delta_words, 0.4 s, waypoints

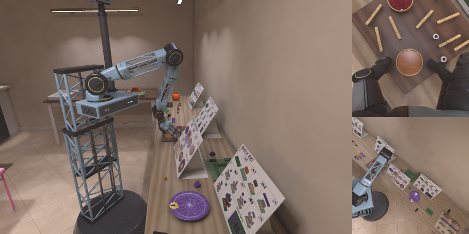R -68 745 1625, 29 86 41, 81 1 -59, 92, tips 0 -59 176, 30 122 159, 0 56 178, -30 122 159. Base. Camera 792, -1 34 94, 100 2 0

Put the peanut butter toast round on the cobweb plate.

R down 12 away 1 tipaway 0t500500500i500503497m500500500r500503497
